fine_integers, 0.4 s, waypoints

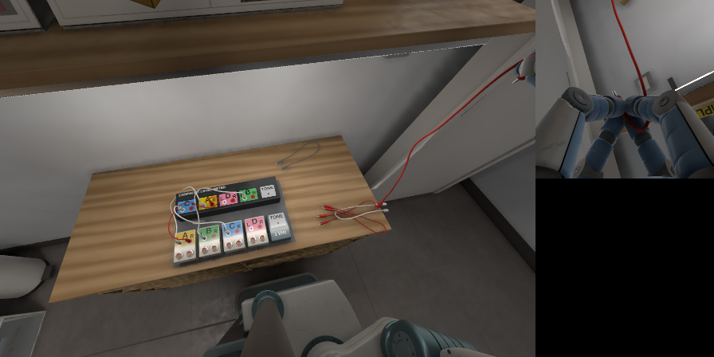R 362 396 568, 32 69 -65, -5 69 72, 5, tips 0 -12 155, 12 0 158, 0 12 157, -11 0 158. Base. Head 78 60. Camera -46 229 695, 10 49 -87, 98 -21 0
36230,39553,56822,1234,25887,11099,520,0,-1212,15518,1181,0,15796,0,1208,15676,-1120,0,15774,0,0,0,13625,10480

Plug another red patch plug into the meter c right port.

36824,38169,56022,1236,25885,11103,6,0,620,14398,-2239,0,13288,0,-1913,13371,2300,0,13266,-1,0,-2,13621,10480
